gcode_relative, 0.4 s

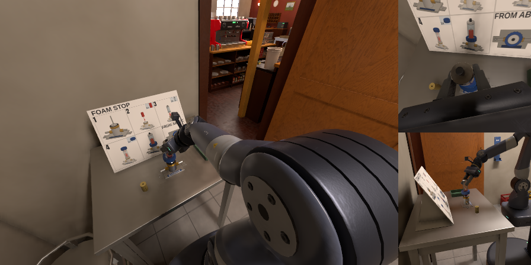R 469 53 153, 61 37 -70, 51 -86 -1, 35. Camera 18 117 580, 70 -33 -63, -43 -91 0

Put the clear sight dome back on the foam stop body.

G91 G1 X-0.1 Y-0.1 Z-10.2 A0.0 B0.0 C0.0 S0.0
